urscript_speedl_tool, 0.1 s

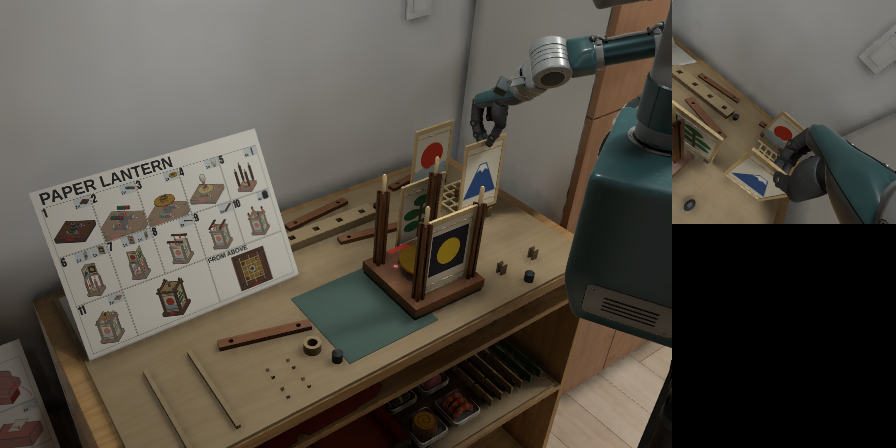R 309 659 1228, 0 100 0, -61 0 79, 0, tips 15 37 124, 23 53 125, 6 52 125, -9 40 60, -21 39 54. Base. Camera 881, 0 58 82, 100 0 0

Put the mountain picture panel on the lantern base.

speedl(in_tool([0.076, -0.028, -0.254, -0.03, 0.02, -0.91]), a=5)
rq_move(255)
set_thumb([0.000, 0.000, 0.000])
set_index([0.000, 0.000, 0.000])
set_middle([0.000, 0.000, 0.000])
set_ring([0.000, 0.000, 0.000])
set_little([0.000, 0.000, 0.000])
set_base([0.000, 0.000, 0.00])
